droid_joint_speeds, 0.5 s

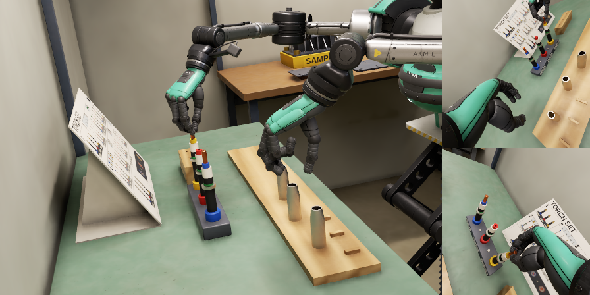R joints 104 33 -90 74 89 -59 9, 646 -91 168, -1 0 -100, 83 55 -1, 0, tips 15 41 124, 24 56 125, 6 52 124, -9 41 58, -21 40 52. L joints 125 74 -110 105 98 -58 1, 523 288 180, 0 1 -100, -87 50 1, 34, tips 15 -22 124, 24 -71 125, 6 -71 125, -10 -40 66, -21 -39 59. Torso joints 248. Base. Camera 775 1106 519, -15 -93 -32, -97 20 -12

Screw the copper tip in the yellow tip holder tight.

[0.19, -0.41, -0.29, -0.05, -0.67, -0.77, 2.23, 1.00, 0.002, 0.002, 0.000, 0.000, 0.000, 0.000, 0.000, 0.000, 0.000, -0.001, 0.004, -0.005, -0.001, 0.002, -0.002, -0.01, -0.01, 0.00, 0.00, 0.00, 0.01, 0.00, 0.64, 0.000, 0.000, 0.000, 0.000, 0.000, 0.000, 0.000, 0.000, 0.000, 0.000, 0.000, 0.000, 0.000, 0.000, 0.000, 0.003, 0.000, 0.000, 0.000]
